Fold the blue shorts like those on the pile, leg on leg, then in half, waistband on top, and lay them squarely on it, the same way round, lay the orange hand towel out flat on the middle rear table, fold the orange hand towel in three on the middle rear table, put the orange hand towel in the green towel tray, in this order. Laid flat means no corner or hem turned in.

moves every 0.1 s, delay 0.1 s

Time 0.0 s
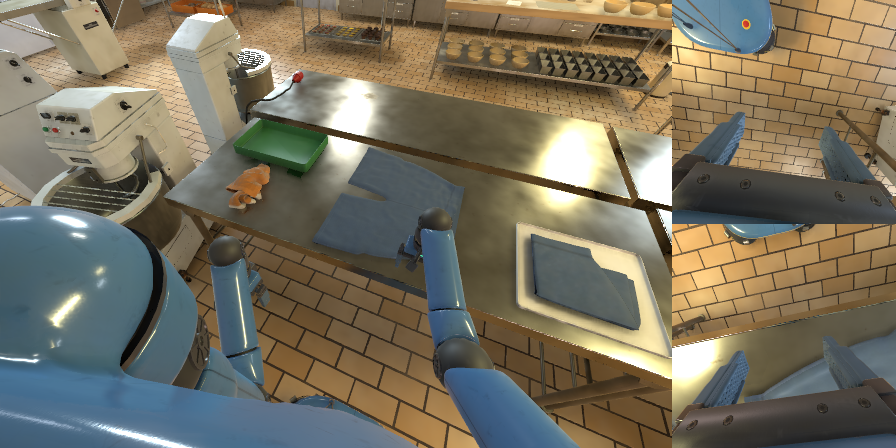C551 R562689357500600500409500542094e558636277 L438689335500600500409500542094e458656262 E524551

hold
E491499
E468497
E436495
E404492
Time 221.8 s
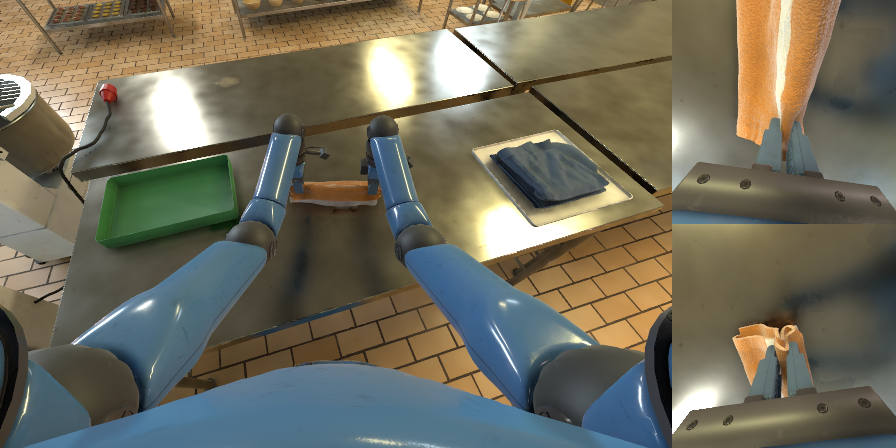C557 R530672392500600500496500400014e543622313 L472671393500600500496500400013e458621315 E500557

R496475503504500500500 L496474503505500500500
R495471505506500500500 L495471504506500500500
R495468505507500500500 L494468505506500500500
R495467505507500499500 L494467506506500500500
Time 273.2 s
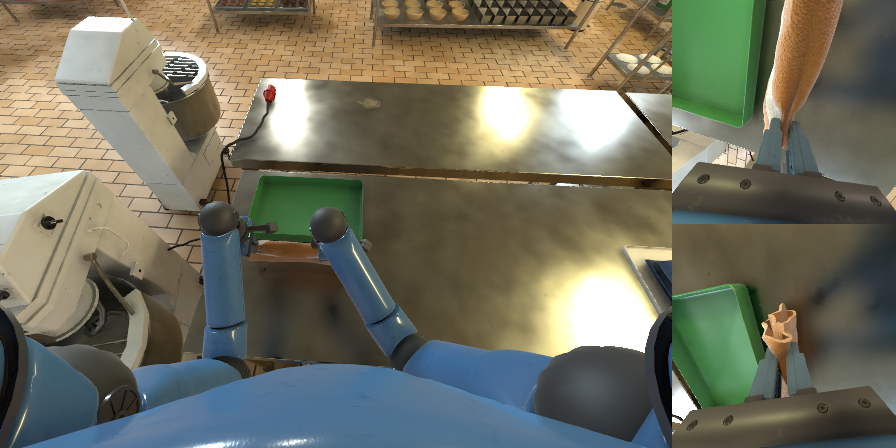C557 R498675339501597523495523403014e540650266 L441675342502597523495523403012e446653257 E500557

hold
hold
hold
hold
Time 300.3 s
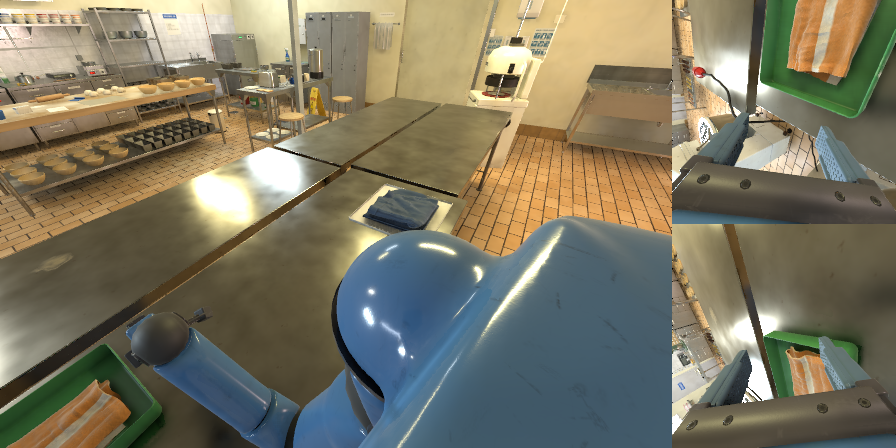C535 R394642324441574534564568463085e483656290 L332642225442574534564567462085e425652194 E437535

hold
hold
hold
hold
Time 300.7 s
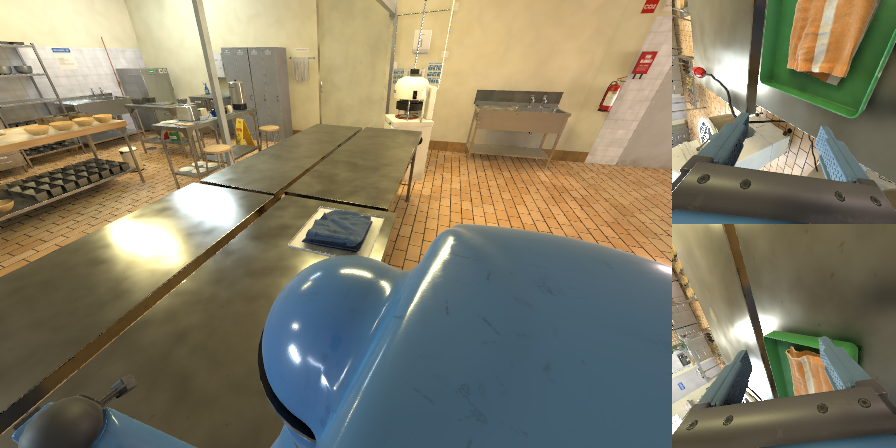C532 R378644301436574522569568476085e472657285 L336643193437574522570567475085e433653180 E426532

hold
hold
hold
hold
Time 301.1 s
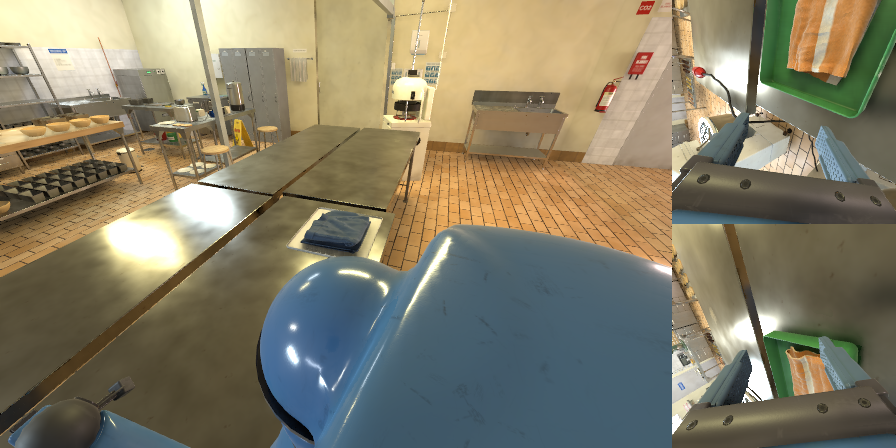C532 R377644301436574522570568476085e471657285 L336643192437574522570567475085e433653179 E426532

hold
hold
hold
hold
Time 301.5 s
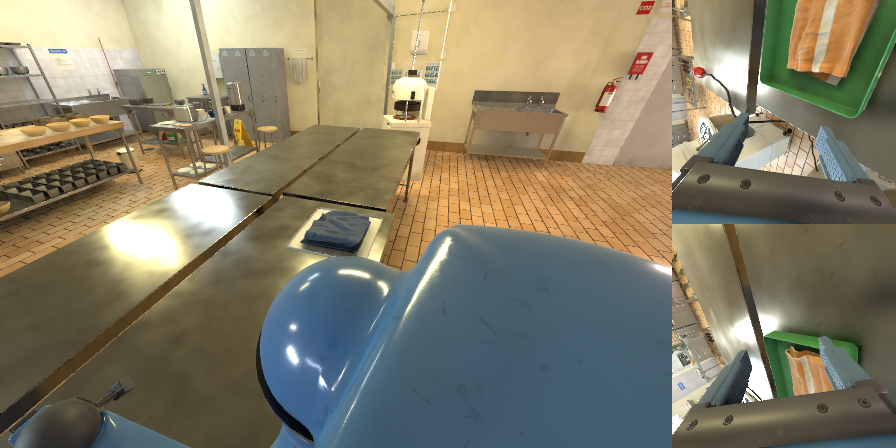C532 R377644301436574522570568476085e471657285 L336643192437574522570567475085e433653179 E426532

done
